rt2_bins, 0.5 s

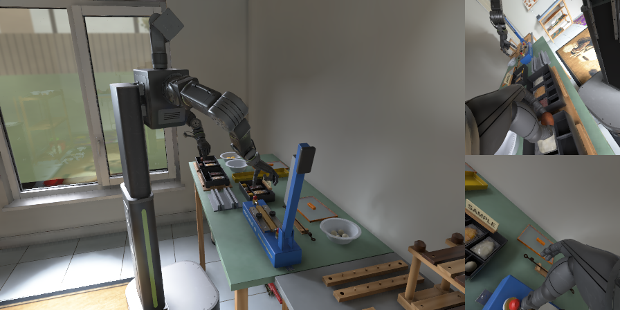R 345 -356 143, 0 0 -100, 94 -34 0, 74, tips 13 -4 105, 20 83 106, 6 83 105, -9 34 55, -18 33 50. L 314 214 92, 0 0 -100, 0 100 0, 13, tips 12 -21 105, 12 -55 106, 5 -37 59, -8 -34 52, -18 -33 47. Base. Camera -321 -1284 652, 46 83 -32, 87 -49 -2

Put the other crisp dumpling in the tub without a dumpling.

0 127 126 127 128 128 128 19 128 128 128 128 128 128 128 128 128 128 128 128 128 128 128 127 126 129 128 128 128 255 128 128 128 128 128 128 128 128 128 128 128 128 128 128 128 108 53 129
